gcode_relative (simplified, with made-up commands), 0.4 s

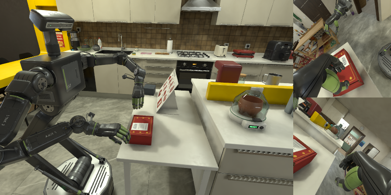R 447 -232 881, 55 8 -83, 82 12 56, 31, tips 15 24 124, 21 69 125, 4 70 125, -12 71 122, -28 73 109. L 452 93 899, -2 2 -100, -5 100 2, 34, tips 15 -22 124, 21 -71 126, 4 -71 126, -13 -72 122, -27 -74 109. Base. Camera 606 -810 1394, -8 90 -43, 99 10 2

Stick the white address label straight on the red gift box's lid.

T1 G91 G1 X0.0 Y0.0 Z0.0 A0.0 B0.0 C0.0 S31.3
T2 G91 G1 X-2.4 Y20.4 Z9.7 A0.0 B0.0 C0.0 S34.3
